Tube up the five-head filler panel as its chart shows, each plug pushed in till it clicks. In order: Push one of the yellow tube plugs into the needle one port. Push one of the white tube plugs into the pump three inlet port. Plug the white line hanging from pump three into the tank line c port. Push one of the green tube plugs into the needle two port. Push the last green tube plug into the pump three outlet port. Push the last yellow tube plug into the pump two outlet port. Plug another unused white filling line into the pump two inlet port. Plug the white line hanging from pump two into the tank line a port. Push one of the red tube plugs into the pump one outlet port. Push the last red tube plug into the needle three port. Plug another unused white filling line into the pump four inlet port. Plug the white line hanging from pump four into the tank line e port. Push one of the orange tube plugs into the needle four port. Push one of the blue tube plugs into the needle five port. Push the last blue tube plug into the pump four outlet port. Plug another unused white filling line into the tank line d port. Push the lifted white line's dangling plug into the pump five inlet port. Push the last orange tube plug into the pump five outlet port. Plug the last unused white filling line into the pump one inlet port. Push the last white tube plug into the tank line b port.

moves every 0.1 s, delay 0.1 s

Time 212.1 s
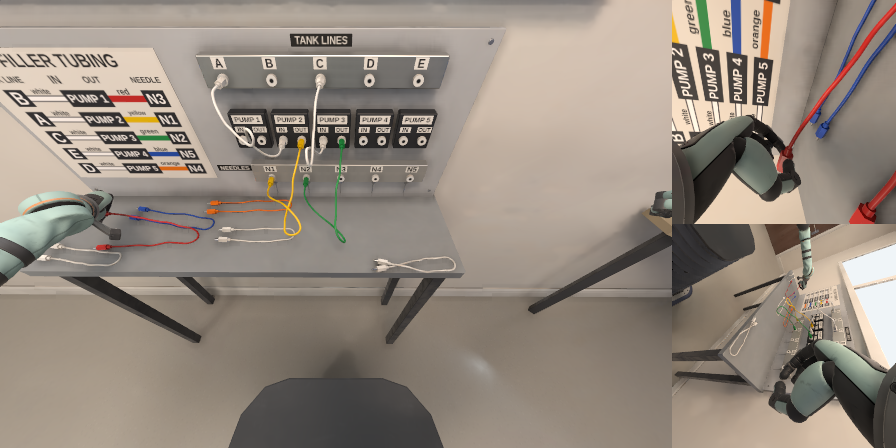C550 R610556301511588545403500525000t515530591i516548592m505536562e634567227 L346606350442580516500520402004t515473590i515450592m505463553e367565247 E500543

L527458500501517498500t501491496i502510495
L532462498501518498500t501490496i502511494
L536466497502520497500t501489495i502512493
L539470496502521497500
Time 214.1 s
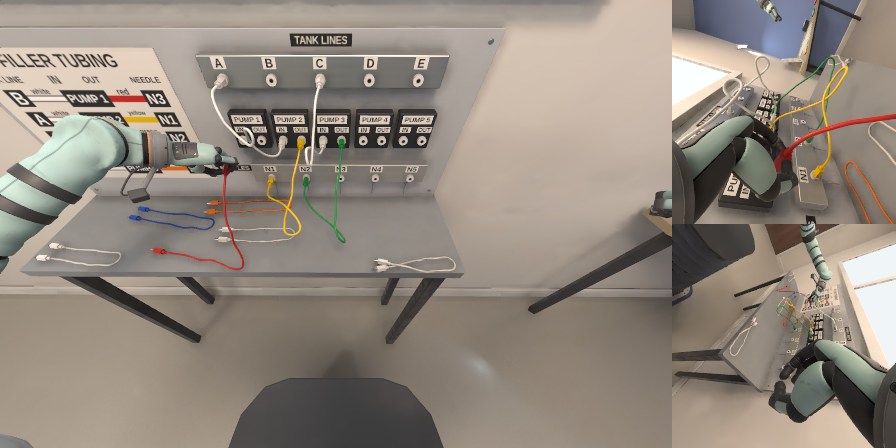C550 R610556301511588545403500525000t515530591i516548592m505536562e634567227 L443577355525584548406533491003t513472589i515451592m505463553e378566272 E500543

L514496538500510499500t504488495i503513492
L514498532500506500500
L516498520
L513498509
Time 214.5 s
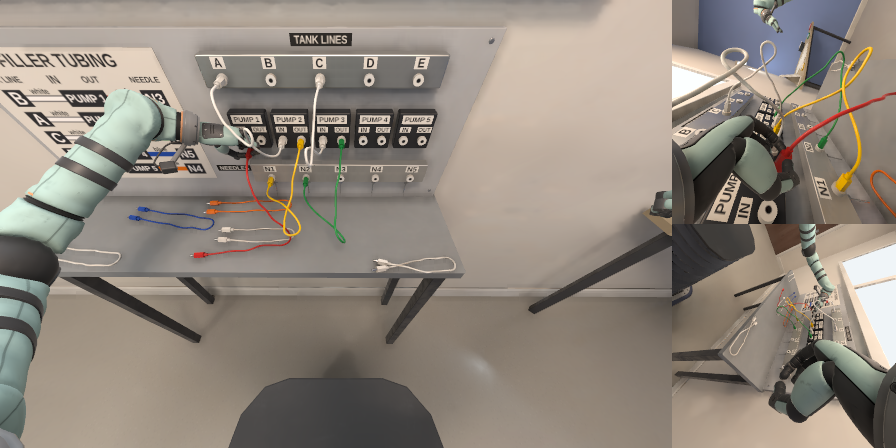C550 R610556301511588545403500525000t515530591i516548592m505536562e634567226 L450577368531584544406534501003t514472590i515451592m505463553e391567286 E500543

L507498502
L502498499t502490495i502511493
L500499499t502494498i502508496
Lt502495499i501506497
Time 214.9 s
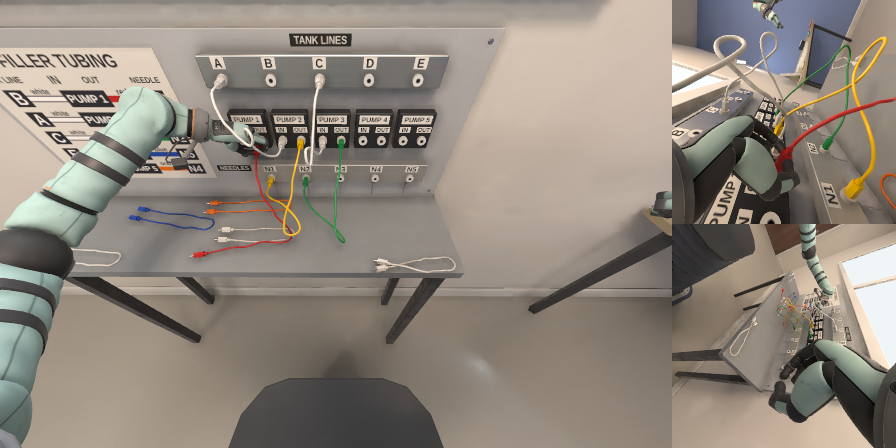C550 R610556301511588545403499525000t515530591i516548592m505536562e634567227 L452577370530584545406534500003t514472590i515451592m505463553e392567287 E500543

hold
hold
Li501506496
L498498498
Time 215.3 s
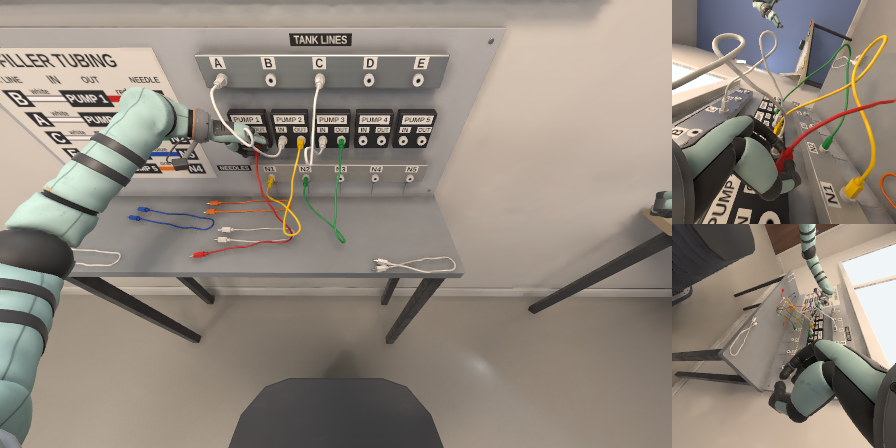C550 R610556301511588545403499525000t515530591i516548592m505536562e634567227 L452577370530584545406534500004t515473591i515451592m505463553e392567287 E500543

hold
hold
hold
L501499501
L503499504t500494497
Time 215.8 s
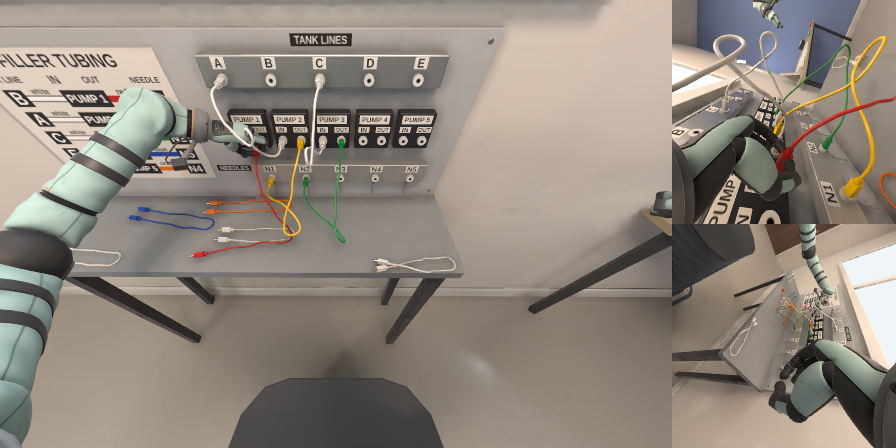C550 R610556301511588545403499525000t515530591i516548592m505536562e634567227 L452577370530584545406534500004t515473591i515451592m505463553e392567287 E500543

L502499505
L500498504
L499498503
L499498502
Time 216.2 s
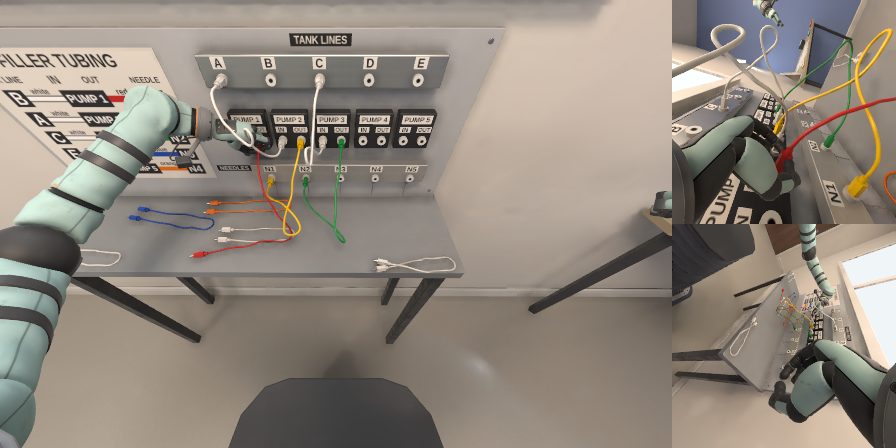C550 R610556301511588545403499525000t515530591i516548592m505536562e634567227 L453577372530584545406534500004t515473590i515451592m505463553e394567289 E500543

L499497501
L498497501
L498497501
L498496501t500494498i501507497
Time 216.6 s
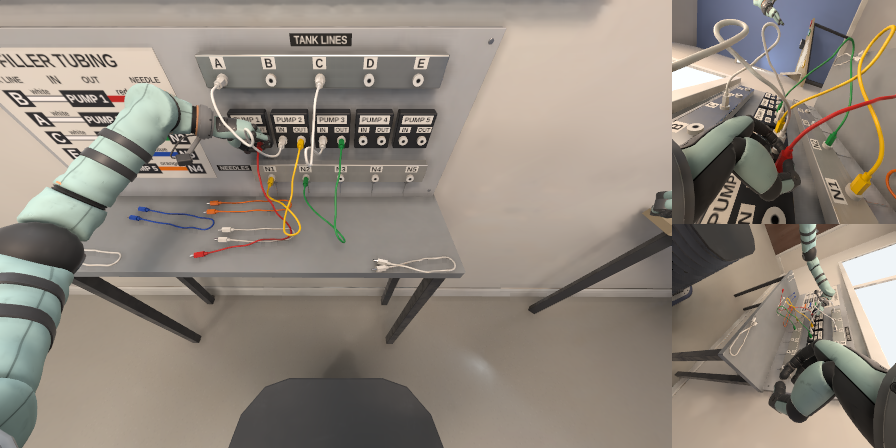C550 R610556301511588545403499525000t515530591i516548592m505536562e634567227 L453576373530584545406534500004t515473590i515451592m505463553e395566290 E500543

L498497502t501492497i502508496
L498498502t501491497i502510495
Lt500490496i502511494
L499499501t500489495i502512493
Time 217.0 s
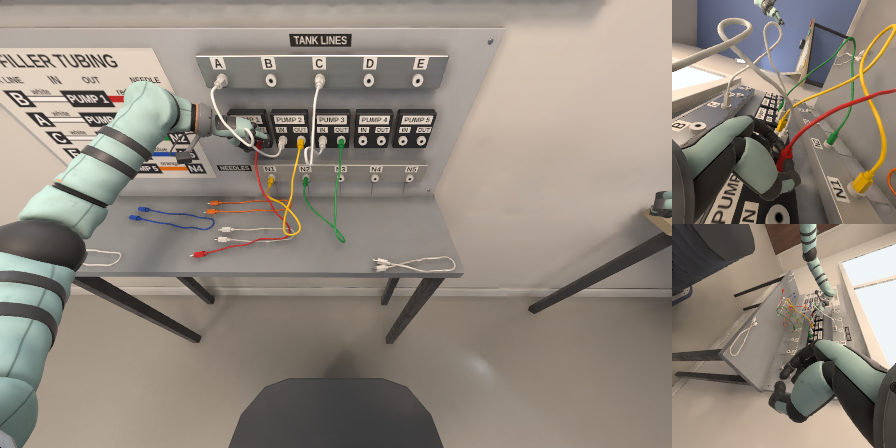C550 R610556301511588545403499525000t515530591i516548592m505536562e634567227 L452576374530584545406534500003t515472590i516451592m505463553e395566291 E500543

Lt501487494i503513492
Li503513492
hold
hold
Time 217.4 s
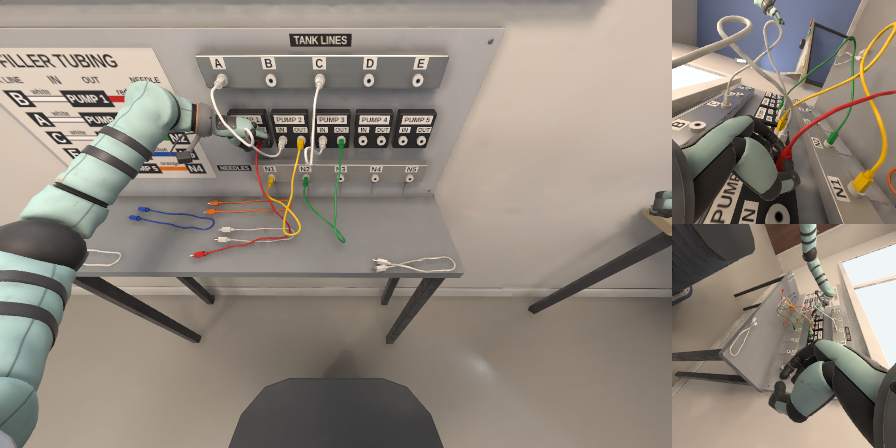C550 R610556301511588545403499525000t515530591i516548592m505536562e634567227 L453576374530584545406534500003t514472590i515451592m505463553e396566291 E500543

hold
L498498502t501485493i503515490
L498498504t502482490i504518487
L499498505
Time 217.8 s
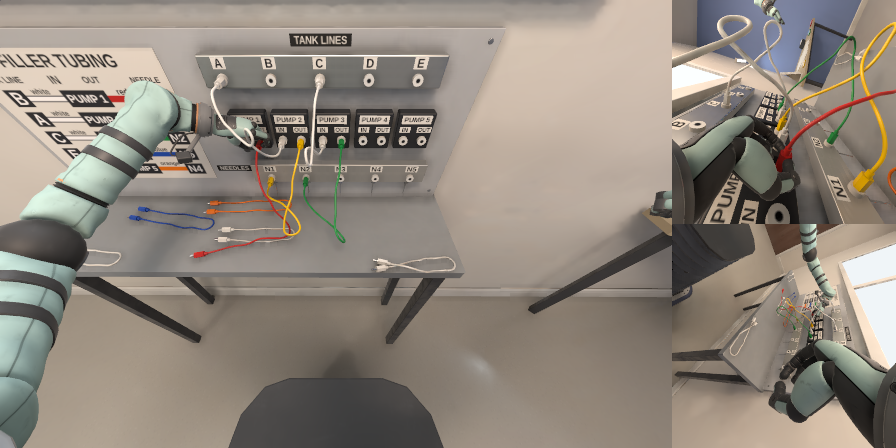C550 R610556301511588545403499525000t515530591i516548592m505536562e634567227 L452576375530584545406534500003t515472590i516451592m505463553e396566291 E500543

L499499505
L498499505t501482490
L498499505
L499499505
